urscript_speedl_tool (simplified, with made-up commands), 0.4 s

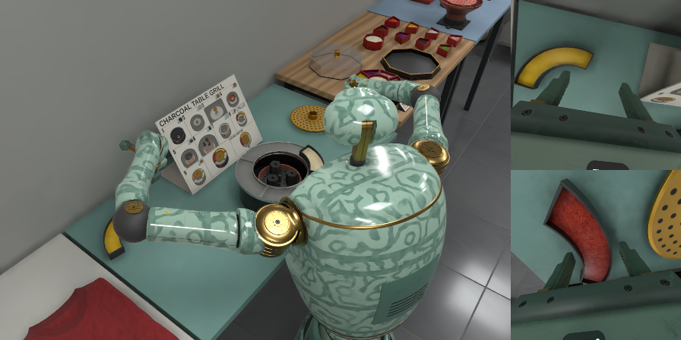R 393 1101 1486, 13 98 15, -80 1 60, 72. L -343 983 1029, -30 92 26, 65 0 76, 81. Base. Camera 1130, 0 67 74, 100 0 0

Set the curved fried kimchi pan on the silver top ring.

right: speedl(in_tool([0.000, 0.000, 0.000, 0.00, 0.00, 0.00]), a=5)
right: rq_move(209)
left: speedl(in_tool([0.000, 0.000, 0.000, 0.00, 0.00, 0.00]), a=5)
left: rq_move(68)
set_base([0.000, 0.000, 0.000])
